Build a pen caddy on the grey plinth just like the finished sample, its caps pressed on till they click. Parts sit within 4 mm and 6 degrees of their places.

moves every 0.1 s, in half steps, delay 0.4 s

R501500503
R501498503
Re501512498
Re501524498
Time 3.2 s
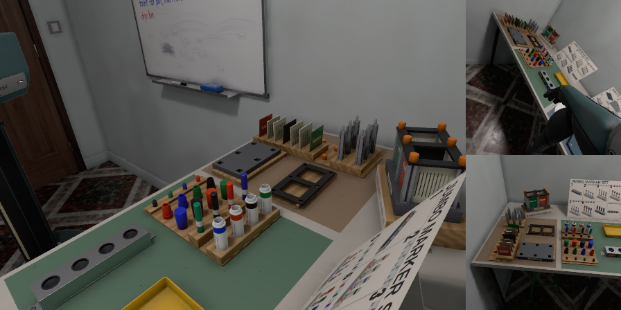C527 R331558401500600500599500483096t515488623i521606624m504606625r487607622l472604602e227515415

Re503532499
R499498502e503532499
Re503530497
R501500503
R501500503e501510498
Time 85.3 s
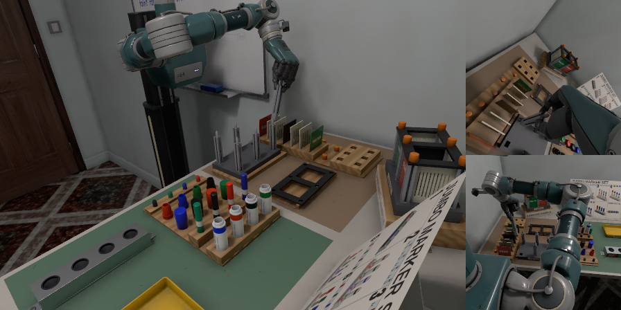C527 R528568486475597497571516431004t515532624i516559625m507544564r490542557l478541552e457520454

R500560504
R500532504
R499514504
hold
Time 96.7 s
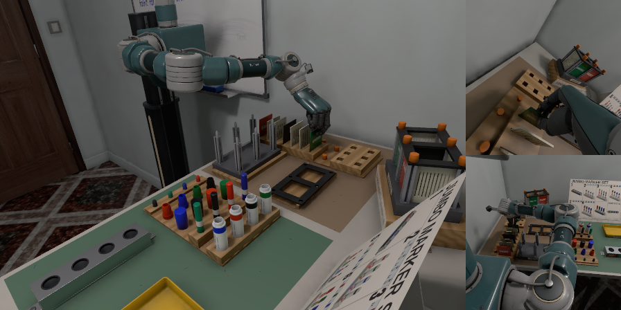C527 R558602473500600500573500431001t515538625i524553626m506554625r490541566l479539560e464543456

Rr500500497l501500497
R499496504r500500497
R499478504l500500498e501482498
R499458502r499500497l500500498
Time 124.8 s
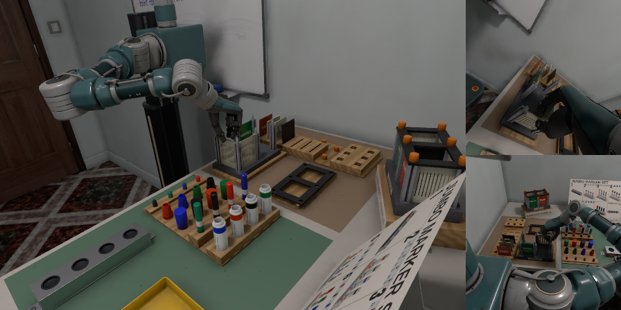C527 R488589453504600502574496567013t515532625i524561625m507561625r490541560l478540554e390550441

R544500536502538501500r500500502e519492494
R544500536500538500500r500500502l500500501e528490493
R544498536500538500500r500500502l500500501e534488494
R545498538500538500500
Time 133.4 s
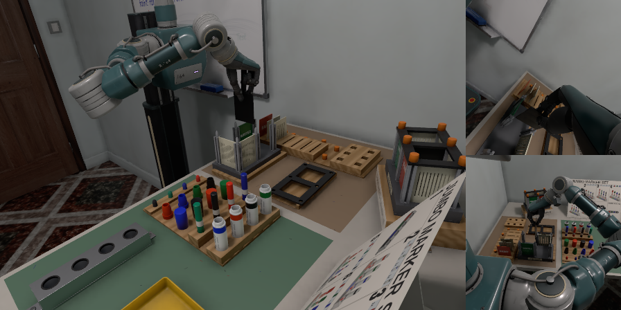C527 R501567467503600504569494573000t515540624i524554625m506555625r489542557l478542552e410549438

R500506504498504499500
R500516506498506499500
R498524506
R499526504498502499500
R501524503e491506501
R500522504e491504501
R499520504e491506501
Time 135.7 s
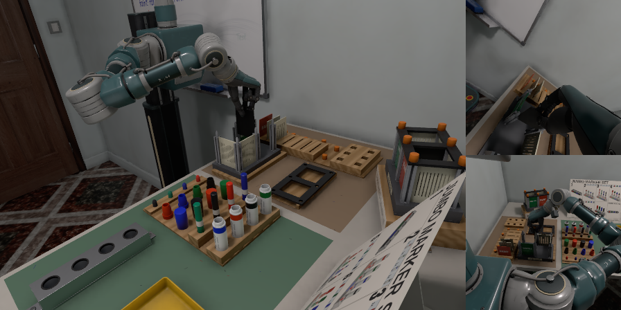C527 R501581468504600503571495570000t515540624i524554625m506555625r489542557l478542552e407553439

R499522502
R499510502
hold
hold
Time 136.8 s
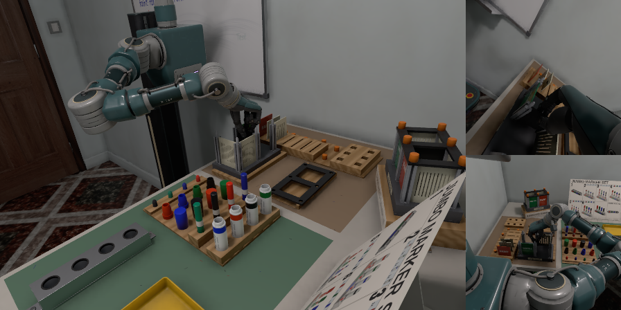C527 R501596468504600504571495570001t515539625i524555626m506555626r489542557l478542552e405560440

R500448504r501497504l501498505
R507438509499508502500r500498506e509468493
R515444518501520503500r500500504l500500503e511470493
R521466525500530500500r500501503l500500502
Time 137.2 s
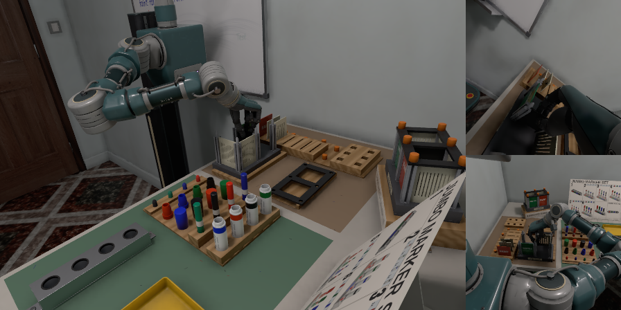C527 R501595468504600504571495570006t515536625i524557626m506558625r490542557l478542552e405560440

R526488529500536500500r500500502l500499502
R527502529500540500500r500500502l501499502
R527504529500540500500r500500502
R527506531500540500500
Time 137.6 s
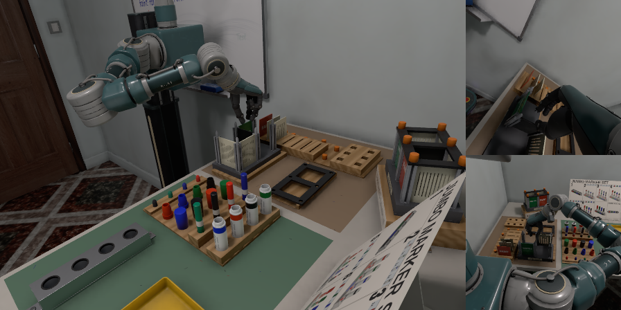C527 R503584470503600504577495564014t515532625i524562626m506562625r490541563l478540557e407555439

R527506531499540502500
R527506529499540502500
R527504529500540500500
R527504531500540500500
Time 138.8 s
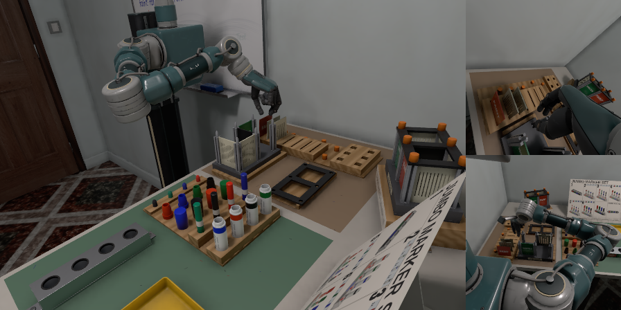C527 R519586485502600501599499488015t515532625i524562626m506562625r490541566l479539559e428554440

R527506529499540502500
R527508529499540502500
R526516529499538502500
R518532522500526500500
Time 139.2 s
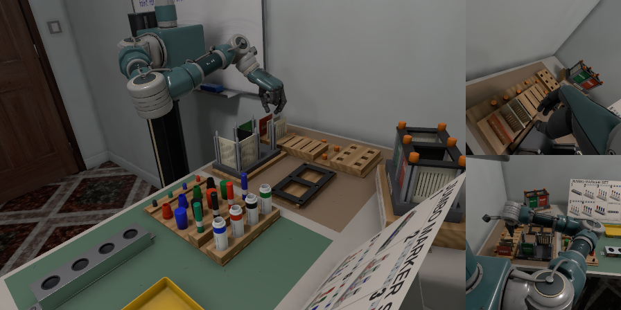C527 R525588492501600501590499457015t515532625i524562626m506562625r490541566l479539559e442554445

R510544512498514499500
R502532505
R499512502
R499500502500500500500
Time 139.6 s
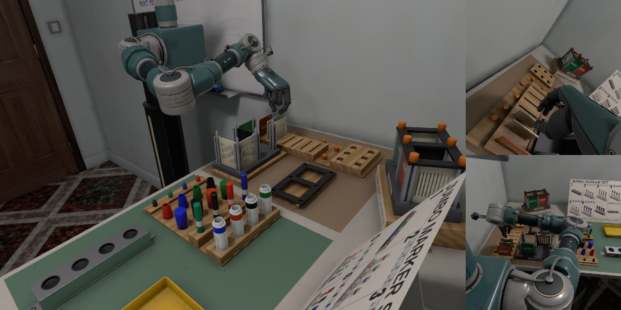C527 R531590497500600500575500434015t515532625i524562626m506562625r490541566l479539559e456555452

hold
hold
hold
hold
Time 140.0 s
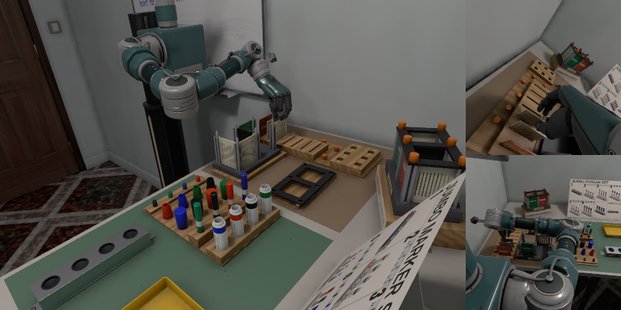C527 R532596498500600500573500431015t515532625i524562626m506562625r490541566l479539559e458559454

hold
R501512503
R501524503500498500500e494506498
R501530503
R501524503
R500516504
hold
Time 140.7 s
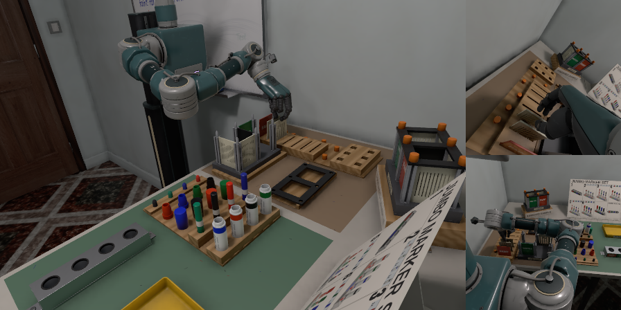C527 R532597498500600500573500431015t515532625i524562626m506562625r490541566l479539559e458559454

hold
hold
hold
Rt500506500i500494500m500495500
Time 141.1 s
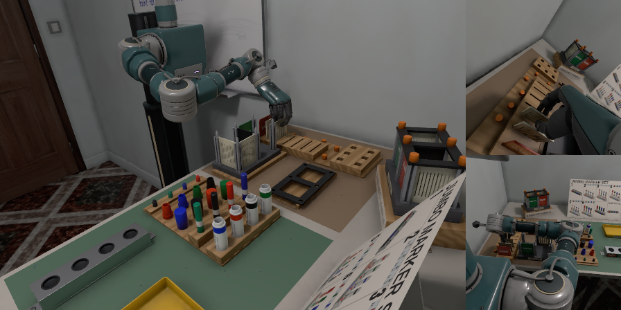C527 R532602498500600500573500432015t515532625i524562626m506562625r490541566l479539559e457561454

hold
Rt500506500i500494500m500495500
R499500502t500506500i500494500m500495500
Rt500505500i500494500m500495500
Rt500503499i500498499m500499499
Rt501507497i499497498m500498498r500500499
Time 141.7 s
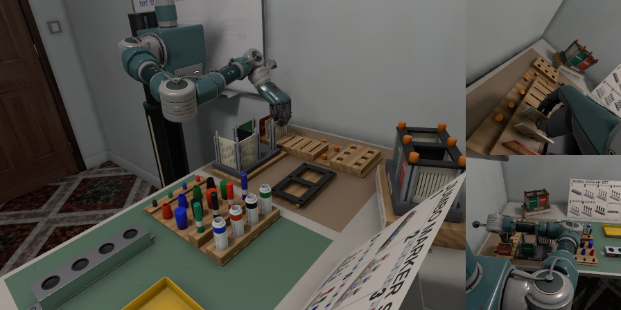C527 R532602498500600500573500432007t515536625i524558626m506558626r490541566l479539559e457561454

Rt501510496i498496497m500497498r500500497l500500497
R499490502t501511496i499497498l501500497
R499472502t501510497r500500497
R500454504r500500497l501501498
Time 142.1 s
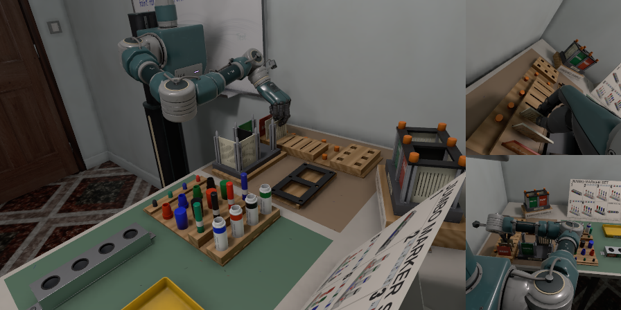C527 R532601498500600500573500432000t515539625i524554627m506554626r490541566l479539559e457561454

R500444504
R500430504t501508497i499495498r500500497l500500498
R499414502m500496498l500500498e510434495
R497402497e500394487
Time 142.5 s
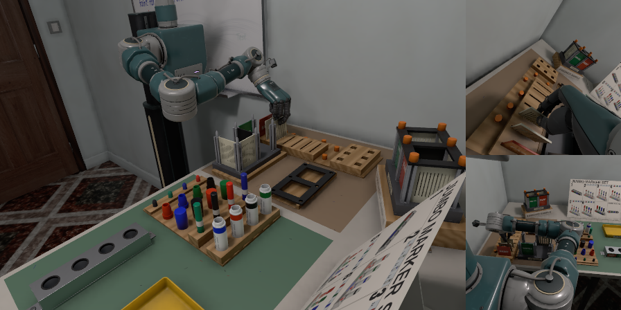C527 R532599498500600500573500432000t515540624i524554626m506554625r490540562l479539557e457560454

R492398488r500501498l500501498
R481410470498500499500
R467432445e444454468
R458452424499500497500r499501499l500501499e419462459
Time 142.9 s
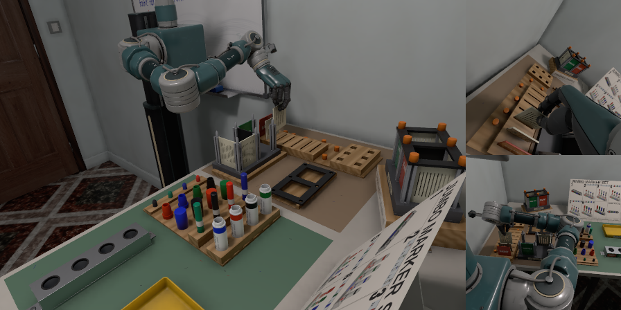C527 R532585498500600500573500432000t515540624i524554626m506554625r490540559l479540554e459552454

R451466415499502497500e412482461
R451478413
R454490417499500497500
R462506435
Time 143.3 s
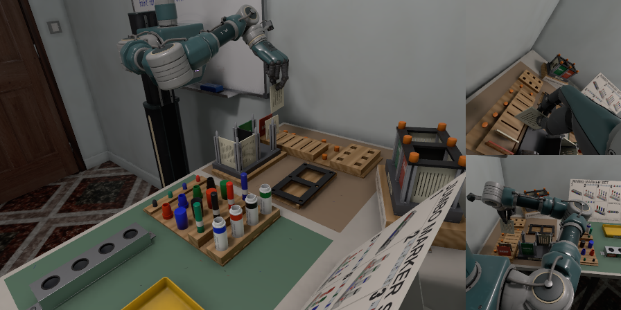C527 R528567491501600499573499432000t515540624i524554626m507554625r490541557l479541552e454536449

R477524464498500499500
R492528486
R500518500
hold
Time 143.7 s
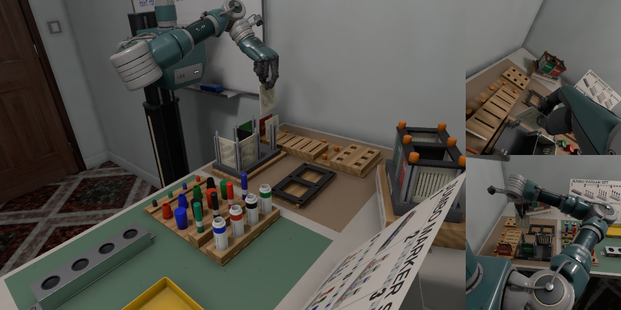C527 R519562473503600499573497431000t515540624i524554626m507554625r490542557l478541551e435535441

R499500504
hold
hold
hold
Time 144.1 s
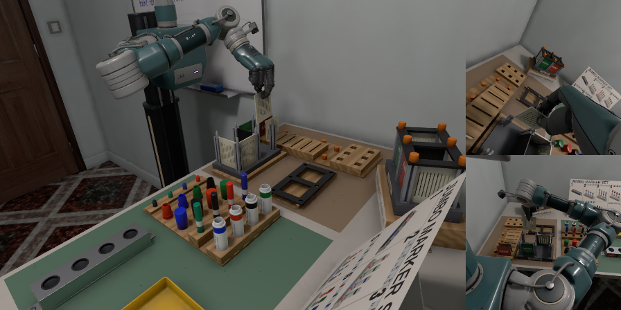C527 R516567467503600498573497431000t515540624i524554626m507554625r490542557l478541551e429539440

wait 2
R502502505496502500500
R504506506494504504500
R506508507493504506500
R505508504493504506500
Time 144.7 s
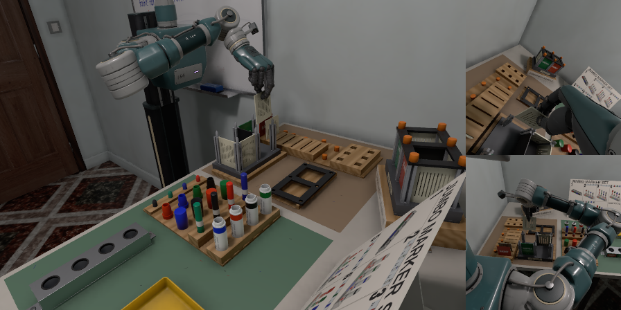C527 R516567468503600498573497431000t515540624i524554626m507554625r490542557l478541551e429539440

R503514503494502504500t502508498i499496499m499495498r500501500
R501522503
R500526504
R499524504
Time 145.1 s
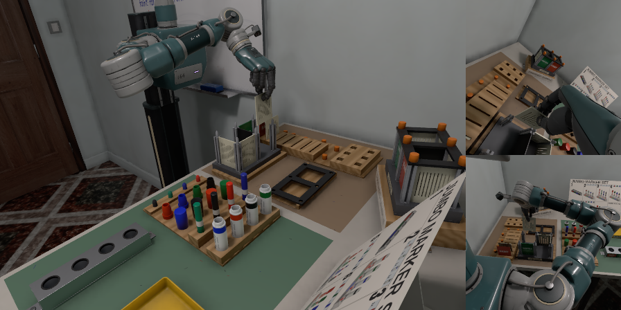C527 R516568468500600495571496430000t515540624i524554626m507554625r490542557l478541551e432538440

R499522504
R499520502
hold
hold
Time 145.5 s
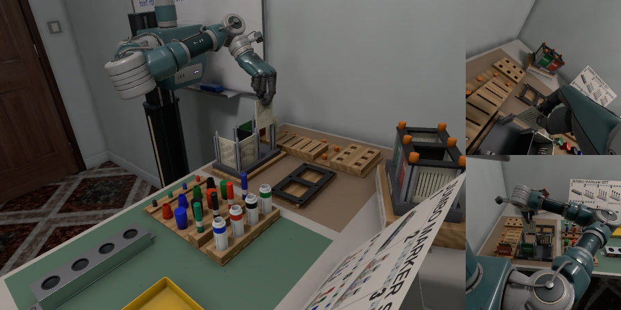C527 R517572468499600493571496430000t515540625i524554626m506553625r490543557l478541551e433540441

hold
R500502504
hold
hold
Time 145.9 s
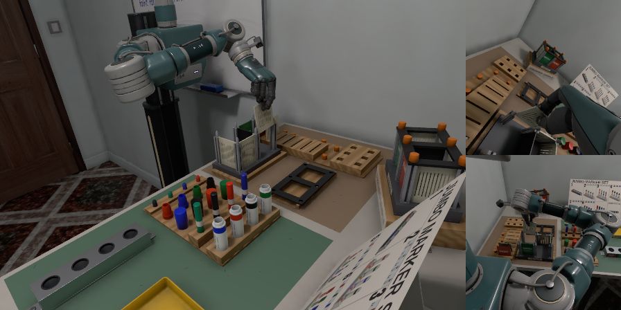C527 R516576468499600493571496429000t515540625i524554626m506553625r490543557l478541551e433542441

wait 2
R500492504
R500484504e500486500
R501478503
R499478502
R499484502
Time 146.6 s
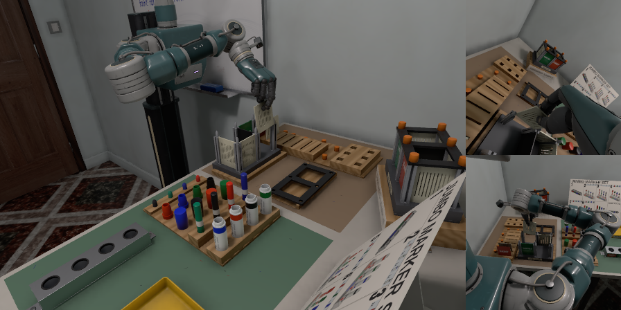C527 R516576468499600493571496430000t515541624i524553626m506552624r490543557l478541551e433542441

Rt500508497i499496498m500497498
hold
hold
hold
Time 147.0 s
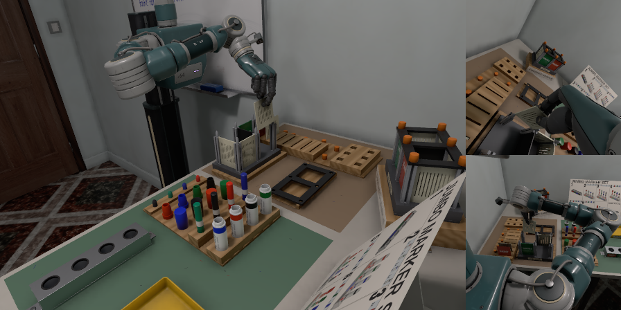C527 R517572468499600493571496430000t516540625i524554626m506553625r490543557l478541551e433539441

hold
hold
R500500504497498503500
R502500505493496506500
R502498505493496508500
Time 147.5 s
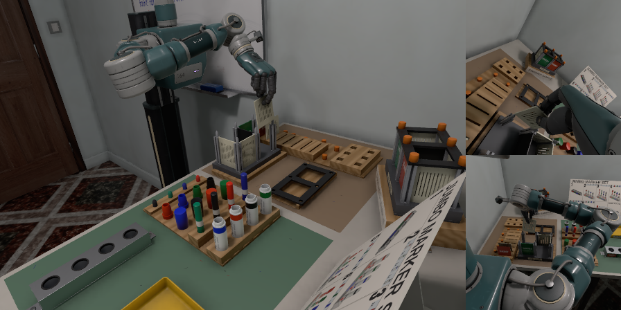C527 R517572468499600493571496430000t516540624i524554626m506553625r490543557l478541551e433539441

R502498505493496506500
R502498507493496506500
R502500505493496506500
R502502505495496507500t499508498
R502506505495496507500
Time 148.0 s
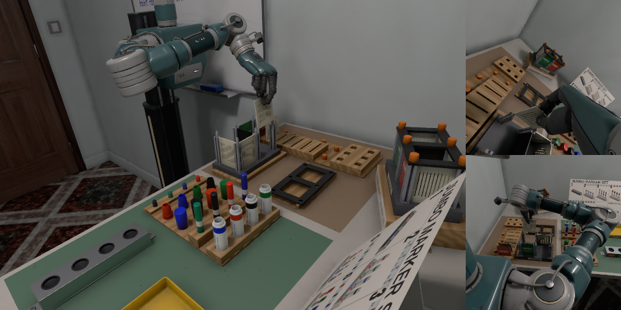C527 R517572468495599490572496431000t516540624i524554626m506553625r490543557l478541551e435538441

R500512504
R500520504
R499522504
R499520504
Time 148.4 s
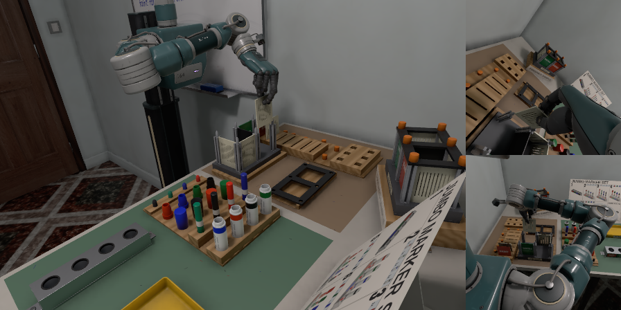C527 R517572468491599486575497433000t515540624i524554626m506553625r490543557l478541551e437537442

hold
R499508502
hold
hold
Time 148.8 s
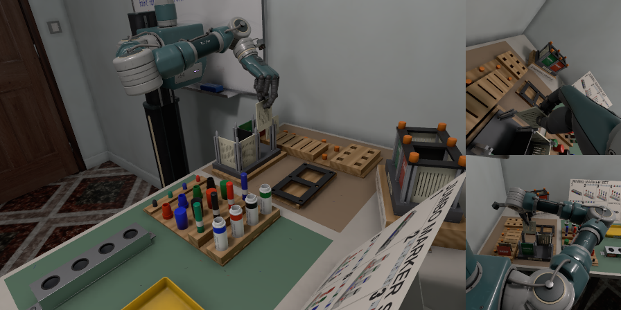C527 R517575469490598484575497434000t515540625i524554626m506553625r490543557l478541551e438538442

hold
hold
hold
R499492502
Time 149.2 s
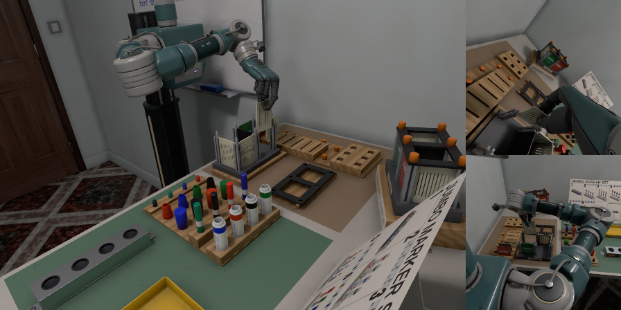C527 R517577469490598484575497434000t514540625i524553625m506553624r490543557l478541551e438539442

R499484502
R499478502
R499478504
R500484504
hold
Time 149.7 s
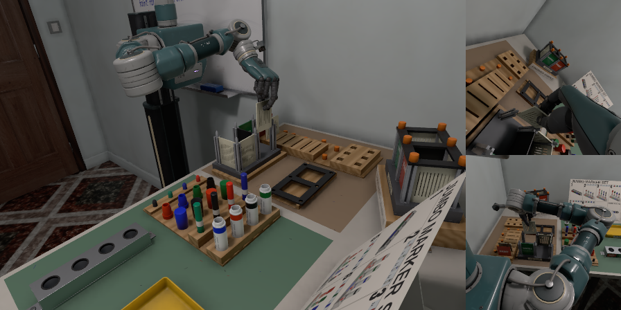C527 R517576469490598484575497434000t514541625i524553625m506553624r490543557l478541551e438539442

Rt501509497m500495497
hold
hold
hold
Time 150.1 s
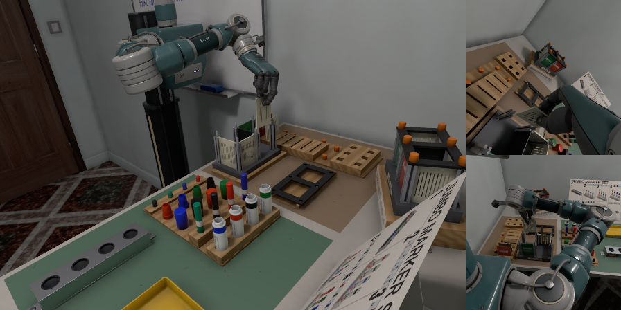C527 R517572469490598484575497434000t514540625i524553625m506554625r490543557l478541551e438537442

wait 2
R499498502503500499500
R499498502505502498500
R499498502508504496500
R499498502510504497500
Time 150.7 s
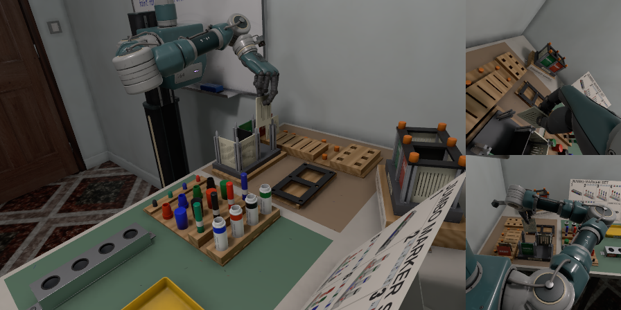C527 R517572469490598484575497434000t514540625i524553625m507553624r490543557l478541551e438537442

R499498502510504495500
R499500502510504497500
R499510502505502498500t502509497i500497499m499496498e487506495
R499518502503500499500e491508496
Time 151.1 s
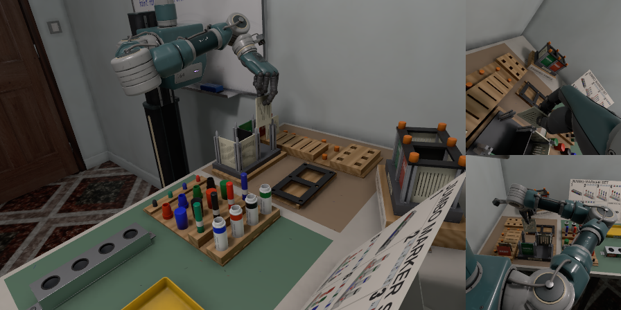C527 R517572469491599488574499433000t514539625i524553625m507553624r490543557l478541551e437538442

R499522504e493512497
R499520504e496510499
R500512504
hold
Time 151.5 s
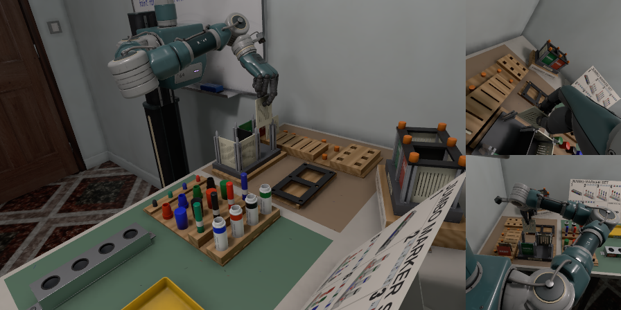C527 R517574468493600494573501432000t515540625i524554625m506553624r490543557l478541551e435539441

hold
hold
hold
hold
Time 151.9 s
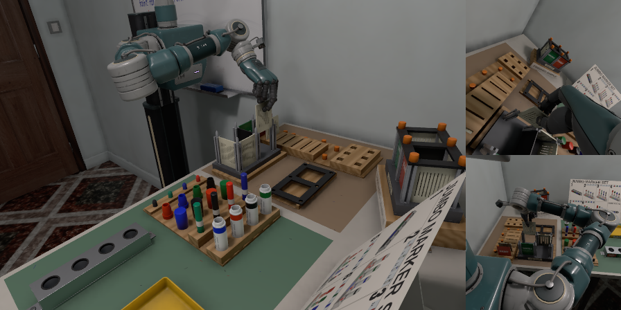C527 R517577469493600494573501432000t515540625i525554625m506553624r490543557l478541551e434541441

hold
R499524502
R499548502
R499568502502500501500
R499570502503498499500
R499564502
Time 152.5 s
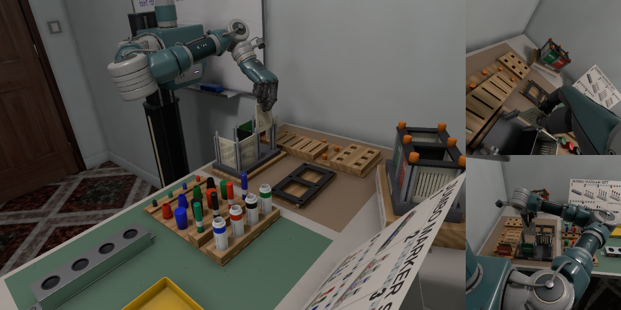C527 R517577469493600494573501432000t515540625i525554625m506553624r490543557l478541551e434541441

R499550502
R499534502e494512500
R499524502
hold
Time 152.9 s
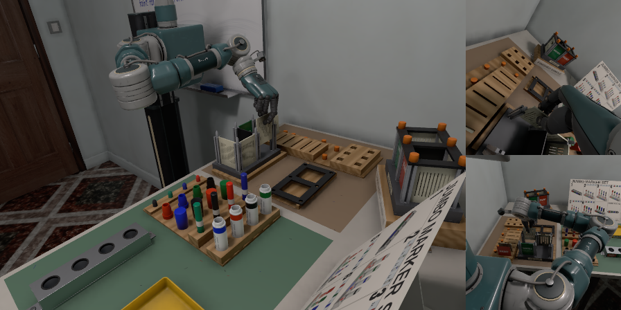C527 R517587469493600495573502432000t515540625i525554625m506553624r490543557l478541551e433548441

R500504504
hold
hold
hold
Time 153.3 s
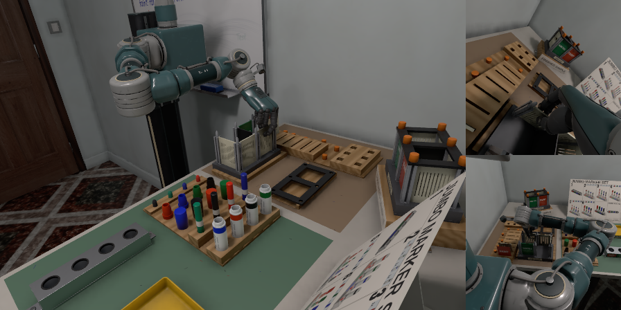C527 R517597468494600495574502432000t515540625i525554625m506553624r490543557l478541551e432551441

Rt501507498i499497499m500497499
R499498502t500502500i500499500m500499500
R499496502t500499500i500501500m500501500
Rt500499500i500501500m500501500
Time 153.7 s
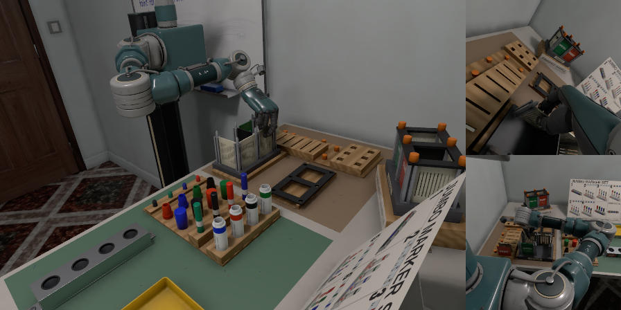C527 R517598469494600495574502432000t515540625i525554625m506553624r490543557l478541551e432552441

R500494504t500498500i500502500m500502500
R500490504t500498500i500503500m500503500
R499472504t500494500i500506500m500506500r500499501l500499501
R500452504t500495499r500498503l500499504
R506434519i499504500r500497504l500499503
R512432543501500498500r500499506l501498503
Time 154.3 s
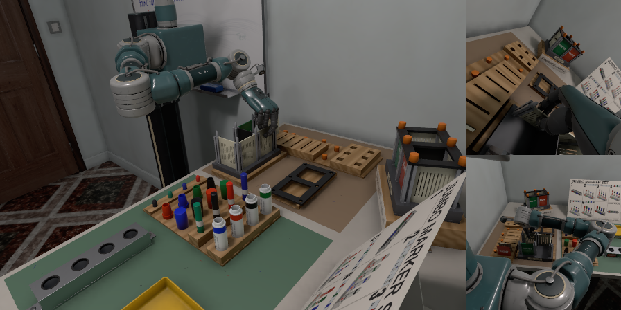C527 R517597468493600496574502432003t515537625i525555626m506555625r490543557l478541551e432551441

R520454572501500496500m500501501r500500505l501498503e556478517
R526482595504502495500l501499503e572490525
R532498608504502495500r500500502e584500533
R531506606504502495500r500500502l500500502e583508540
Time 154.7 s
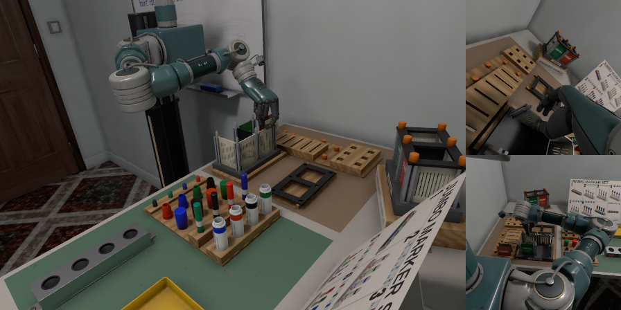C527 R517589470494600496574502432013t515532624i524561626m506561625r490540560l478540554e434548441

R527528593504500495500
R521552576504500495500
R511560545
R503552520
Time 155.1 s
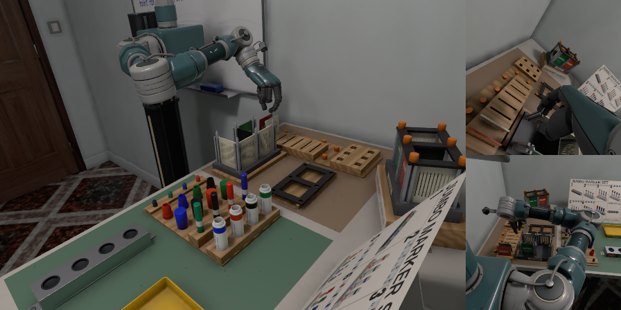C527 R521583484497600497573501432015t515532624i524562626m506562626r490540565l479539558e448545446

R500532506
hold
hold
hold
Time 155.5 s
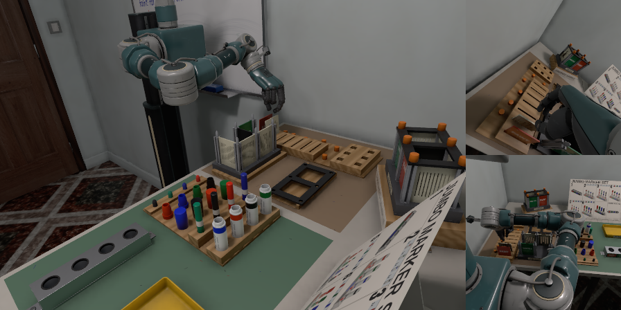C527 R527591502500600500573500431015t515532624i524562626m506562626r490540566l478538559e459551453

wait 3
R496512505
R493522508
R493530508
R498526506e496506499
